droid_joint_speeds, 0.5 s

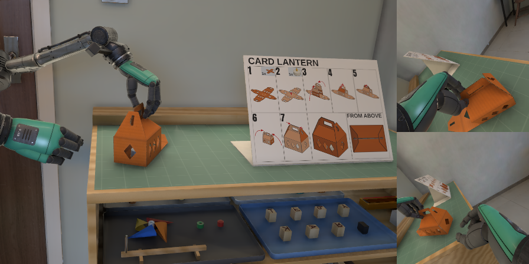R joints 35 23 -83 127 -34 -86 144, 373 97 92, 53 71 -47, 80 -60 0, 6, tips 15 32 124, 16 61 125, 6 44 75, -10 40 66, -21 39 60. L joints 34 48 -18 104 60 -71 -5, 549 251 110, 7 -5 -100, -87 49 -8, 0, tips 15 -38 124, 21 -50 124, 4 -51 125, -12 -47 122, -27 -49 109. Torso joints 254. Base. Camera 404 -725 374, 28 91 -30, 96 -27 6

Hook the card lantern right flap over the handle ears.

[0.00, 0.01, 0.00, 0.01, 0.00, 0.00, 0.00, 0.94, 0.000, 0.000, 0.000, 0.000, 0.000, 0.000, 0.000, 0.000, 0.000, 0.000, 0.000, 0.000, 0.000, 0.000, 0.000, -0.18, 0.01, 0.02, 0.37, -0.63, -0.17, 0.94, 1.00, 0.000, 0.000, 0.000, 0.000, 0.000, 0.000, 0.000, 0.000, 0.000, 0.000, 0.000, 0.000, 0.000, 0.000, 0.000, 0.000, 0.000, 0.000, 0.000]
